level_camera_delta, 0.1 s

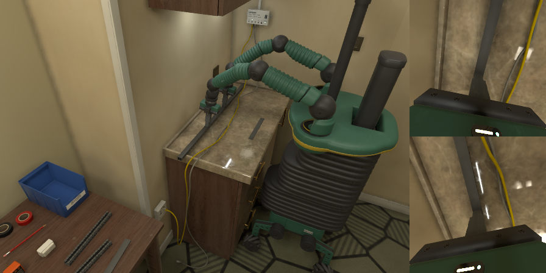R 140 919 1594, -11 99 4, 90 12 -43, 0. L 28 914 1359, -11 99 4, 89 11 -43, 0. Base. Camera 999, 1 60 80, 100 -1 0

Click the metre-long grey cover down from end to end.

R499507500499500499500 L499506500499500499500 B500500500
